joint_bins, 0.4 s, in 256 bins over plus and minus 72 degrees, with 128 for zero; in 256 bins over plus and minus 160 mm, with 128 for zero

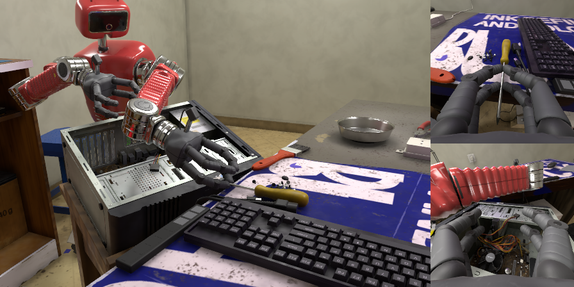R joints 107 -18 -66 67 67 -39 103, 585 411 866, 22 93 -31, 96 -27 -13, 70, tips 18 -43 146, 18 43 147, -18 43 147, -18 -43 147. L joints -50 145 29 30 -107 66 2, 740 765 780, 6 92 -40, 100 -7 0, 0, tips 18 7 146, 18 -5 146, -18 -9 146, -18 8 146. Torso joints 100. Camera 1417 1043 1104, -86 -39 -33, -41 91 -2

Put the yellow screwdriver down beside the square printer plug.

128 128 128 128 128 128 128 143 128 128 128 128 128 128 128 128 128 128 128 128 126 126 128 124 128 122 125 1 128 128 128 128 128 128 128 128 128 128 128 128 128
